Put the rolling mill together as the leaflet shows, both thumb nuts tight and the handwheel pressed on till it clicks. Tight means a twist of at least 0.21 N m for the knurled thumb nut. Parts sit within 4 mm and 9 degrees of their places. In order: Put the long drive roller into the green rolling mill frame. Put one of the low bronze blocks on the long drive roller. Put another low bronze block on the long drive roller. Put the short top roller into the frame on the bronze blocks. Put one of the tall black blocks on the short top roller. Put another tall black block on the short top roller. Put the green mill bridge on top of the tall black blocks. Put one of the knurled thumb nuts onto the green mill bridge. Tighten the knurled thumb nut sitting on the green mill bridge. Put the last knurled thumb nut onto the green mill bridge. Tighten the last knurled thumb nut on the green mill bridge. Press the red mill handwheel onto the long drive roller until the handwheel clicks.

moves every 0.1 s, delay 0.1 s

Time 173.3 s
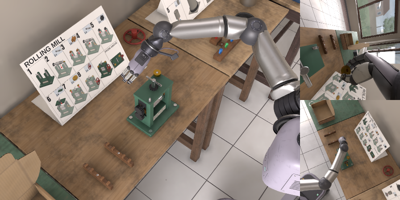C553 R483744457458589514452492412023t513521604i518557606m503557605r490551602e584706474

R509500494499490494500
R518502489497479488500
R525506484497470483500
R526510482498466481500t501513497i500492498
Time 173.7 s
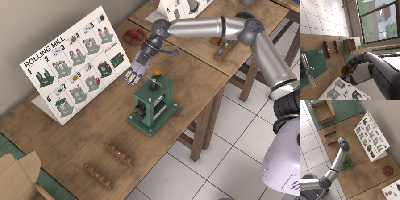C553 R487745455464593507465494406023t513521604i518557606m503557605r490551602e582706474

R526514481500464480500t501514497i500491498m500494498
R524517482502463479500t502516495i499490497
R519519485503466480500
R514519488504470483500
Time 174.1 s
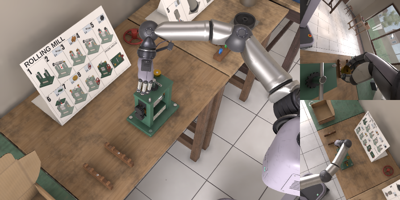C553 R497750449487599497507498400023t513521604i518557605m503557605r490551602e572707468

R508513492504480489500t501515496
hold
Rt500513497i500492498m501494498
Rt500510498i500493499m501495498
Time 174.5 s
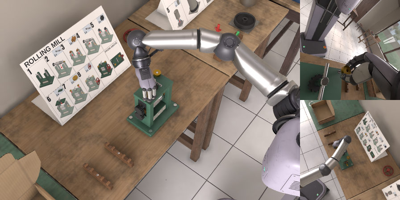C553 R499755447500600500529500404023t513521604i517557605m503557605r490551602e563710461

hold
R501500498
R501502498t501512497i500494498
R502504499499500500500
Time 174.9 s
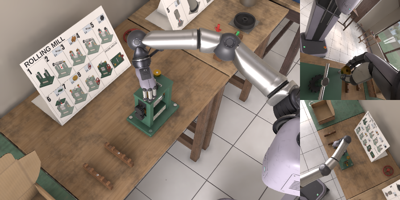C553 R500755447500600500529500404024t512520604i518557606m503556605r490551602e563710461

R502505499
R502506499
R501506499
R501507499
